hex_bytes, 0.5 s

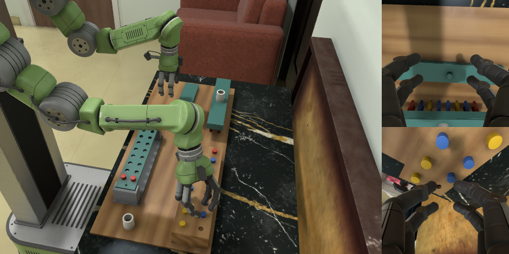R 53 764 507, 20 91 -37, 87 1 49, 23, tips 18 -19 147, 18 20 147, -18 20 146, -18 -19 146. L -54 774 1042, 0 100 0, 18 0 98, 71, tips 18 43 146, 18 -43 146, -18 -43 146, -18 43 146. Base. Camera 1597, 2 69 73, 100 -4 0

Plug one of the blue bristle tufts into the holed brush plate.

80485D963800800800D108008008008008008008008008008008008008008008008008008006FF800800800800800800800800800800800800800800800
